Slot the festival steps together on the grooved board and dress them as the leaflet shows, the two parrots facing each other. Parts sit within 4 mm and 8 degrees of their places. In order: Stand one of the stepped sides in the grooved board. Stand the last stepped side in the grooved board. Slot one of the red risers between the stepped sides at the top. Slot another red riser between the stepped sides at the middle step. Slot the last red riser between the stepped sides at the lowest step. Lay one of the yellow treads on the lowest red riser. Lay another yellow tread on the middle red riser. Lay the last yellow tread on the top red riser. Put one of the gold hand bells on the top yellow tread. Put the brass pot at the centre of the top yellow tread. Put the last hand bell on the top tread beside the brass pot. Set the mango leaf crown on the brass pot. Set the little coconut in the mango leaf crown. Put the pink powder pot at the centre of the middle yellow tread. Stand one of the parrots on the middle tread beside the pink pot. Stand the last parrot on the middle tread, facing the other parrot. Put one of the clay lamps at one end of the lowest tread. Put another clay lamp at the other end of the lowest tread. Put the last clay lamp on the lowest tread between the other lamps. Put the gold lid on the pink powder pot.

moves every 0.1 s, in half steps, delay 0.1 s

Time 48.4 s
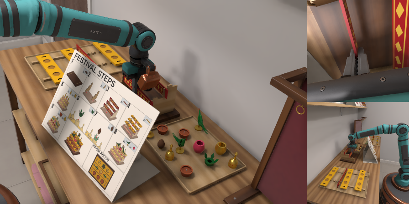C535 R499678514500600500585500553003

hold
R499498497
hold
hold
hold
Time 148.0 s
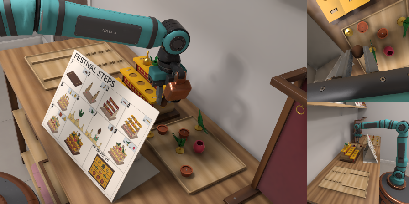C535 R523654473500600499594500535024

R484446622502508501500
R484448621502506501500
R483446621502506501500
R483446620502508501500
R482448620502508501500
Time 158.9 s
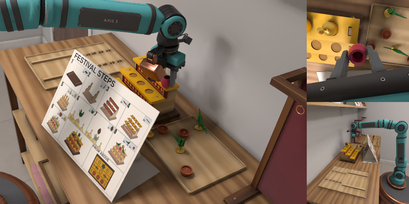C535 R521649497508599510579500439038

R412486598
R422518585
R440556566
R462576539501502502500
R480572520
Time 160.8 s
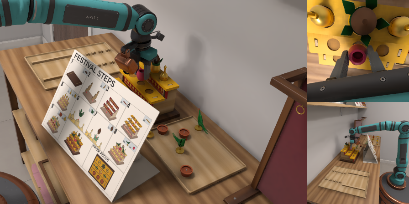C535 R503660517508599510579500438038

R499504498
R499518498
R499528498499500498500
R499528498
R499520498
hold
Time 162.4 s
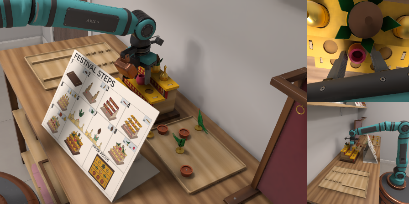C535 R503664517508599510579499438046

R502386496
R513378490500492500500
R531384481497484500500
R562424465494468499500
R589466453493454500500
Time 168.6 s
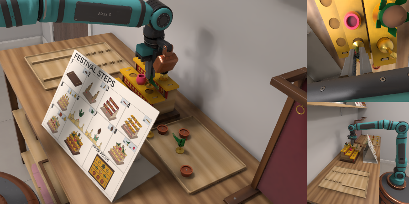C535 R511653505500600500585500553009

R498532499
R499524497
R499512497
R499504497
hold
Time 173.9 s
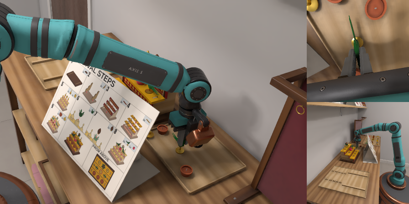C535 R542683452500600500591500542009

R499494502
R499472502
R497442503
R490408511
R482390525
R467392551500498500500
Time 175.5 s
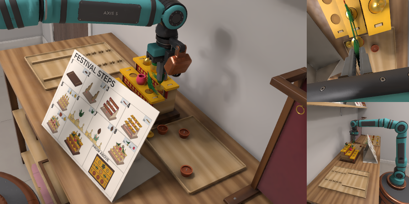C535 R519643491500600500588500548009

R438438600502496501500
R437440600502494501500
R437444600
R437460602500494500500
R439488599
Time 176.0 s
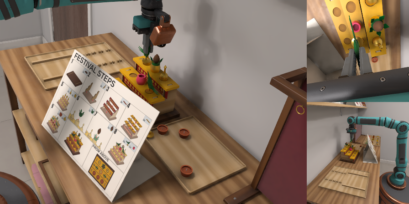C535 R505630513500600500586500551009

R451538578502496501500
R467584550502498501500
R485612521
R494612506
R498590499
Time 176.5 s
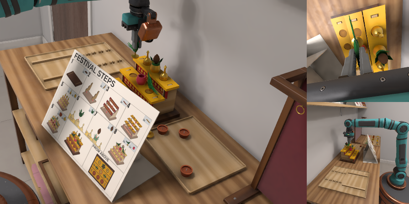C535 R496642529500600500585500553009

R498562496
R498532496
hold
hold
hold
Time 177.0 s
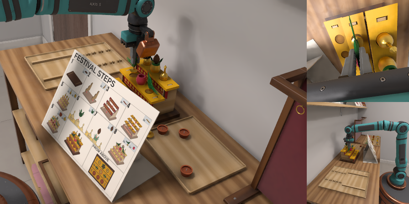C535 R496653529500600500585500553009

hold
hold
R499496497
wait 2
R499510497
R499524497
R499530497
R498526496
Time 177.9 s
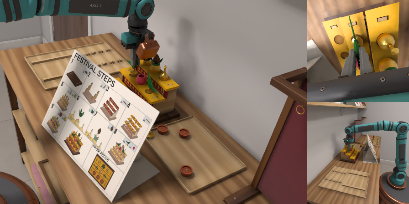C535 R496656529500600500585500553009

hold
R498504499
R498498499
hold
hold
R499498497500500500515
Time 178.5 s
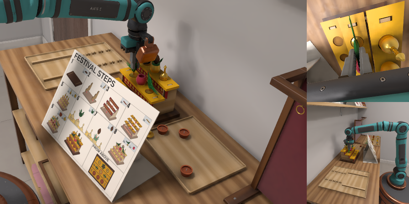C535 R496659529500600500585500553009

hold
hold
hold
R498484499
R498460499
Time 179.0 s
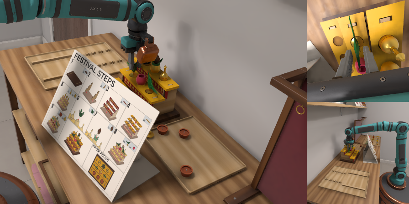C535 R496659529500600500585500553024

R503428492500502500500
R511400483500508500500
R528400463500520500500
R550422441500536500500
R570458420500550500500
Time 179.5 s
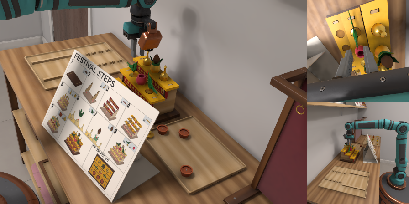C535 R499642525500600500588500547024

R581490408500556500500
R584508406500558500500
R582516403500560500500
R584518405500560500500
R585518404498560498500
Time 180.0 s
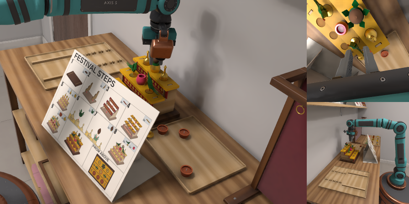C535 R517641506499600500600501506024

R583518405498560498500
R583518403498560498500
R581526405500558500500
R579536408500556500500
R570554419500550500500
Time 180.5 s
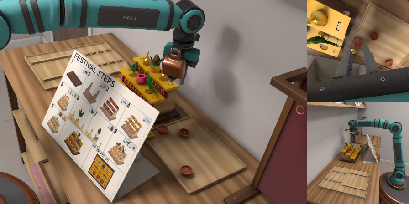C535 R537647483499600500591501458024

R559578433499542498500
R541596454499530498500
R521606474499518498500
R508594487
R499572496
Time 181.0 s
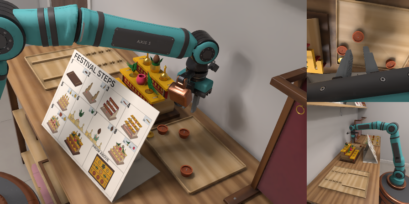C535 R546665474500600500579500439024

R499544498
hold
hold
hold
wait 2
R498498501
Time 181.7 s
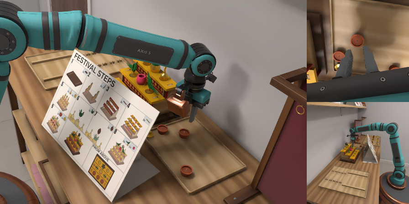C535 R546673473500600500579500439024

hold
hold
hold
R497498500500500500527
hold
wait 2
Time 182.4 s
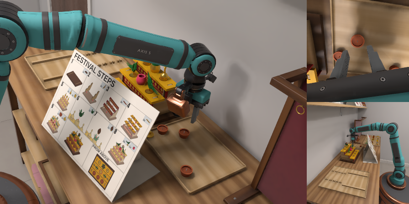C535 R546673474500600500579500439049

R500502500
R500522500
R497546500
R497570500
R497576500
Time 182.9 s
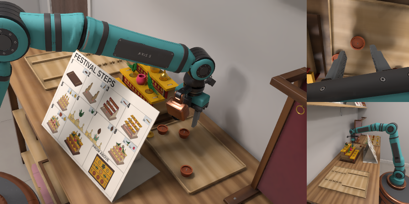C535 R546680474500600500579500439051

R499568498
R499550498
R499526498
hold
hold
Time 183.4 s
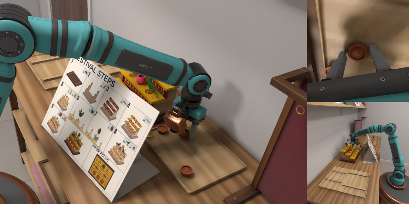C535 R546691474500600500579500439051

hold
R497498500500500500460
R498498501500500500460
R498498501500500500460
R500498500500500500490
R499482498500500500490
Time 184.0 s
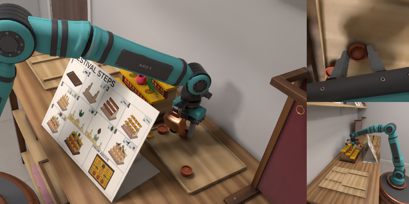C535 R546691474500600500579500439039

R499456498500500500490
R496420501
R491388502
R477374510500502500500
R458374517502504499500
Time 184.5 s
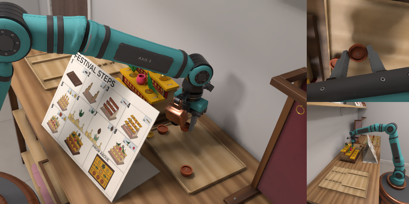C535 R545680474500600500579500439039

R432392530500508500500
R410412541500510500500
R395432549500512500500
R385444552500512500500
R382452553501512502500
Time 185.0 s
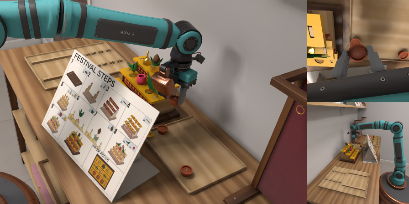C535 R531658481500600499575499434039

R380458555501512501500
R385480553501512501500
R391516551501512501500
R414558539501508501500
R444590524
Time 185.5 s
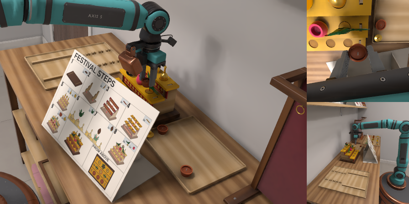C535 R504653494501600500568499427039

R475596509500502500500
R492582503
R497550500
R499522499
hold
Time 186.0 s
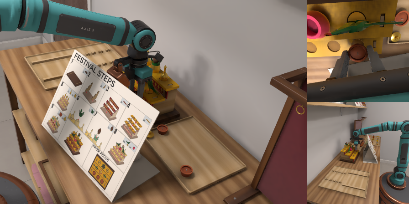C535 R499670496500600500567499426039

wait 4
R500498497
hold
hold
hold
R497512497
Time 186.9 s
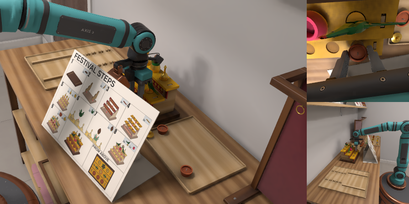C535 R499670496500600500567499426039

R497524497501500501500
R497532497
R499526499
hold
hold
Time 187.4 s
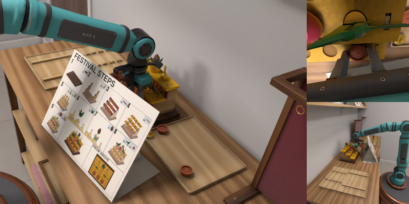C535 R499676496500600500567500426039

hold
R499498499500500500512
hold
hold
hold
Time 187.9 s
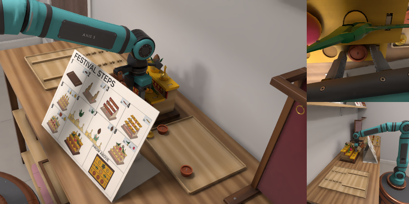C535 R499676496500600500567500426051

R499494499
R499472499
R501442499500498500500
R511410491501488499500
R527398479504474498500
R555424459508450500500
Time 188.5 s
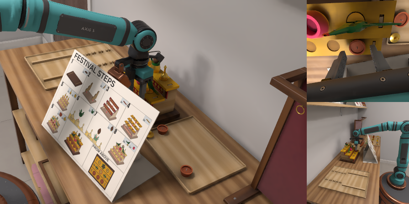C535 R500666495500600500570500429051

R579464443511428497500
R597506432515414496500
R597530429514410493500
R588548434514418491500
R575560445510430491500
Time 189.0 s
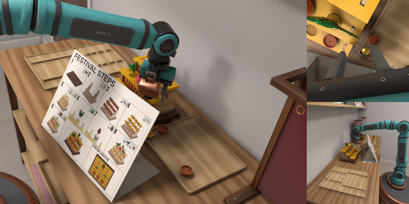C535 R520663482499599511599503483051

R548560463507454493500
R525552480504476496500
R506532492
hold
hold
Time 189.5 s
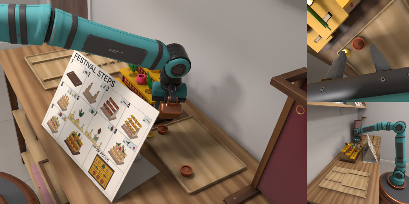C535 R526673477499599514600500504051

hold
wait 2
R498522500
R498548500
R498574500
R498580500
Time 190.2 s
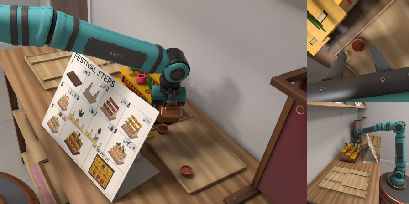C535 R526678477499599514600500504051

R498566500
R498550500
R498526498
hold
hold
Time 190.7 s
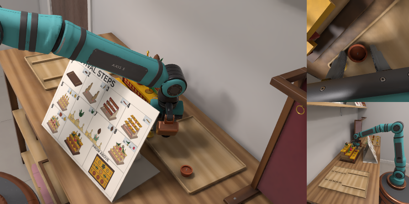C535 R526691477499599514600500504051

hold
hold
R498498500500498500460
R498498500500498500460
R498498500500500500460
hold
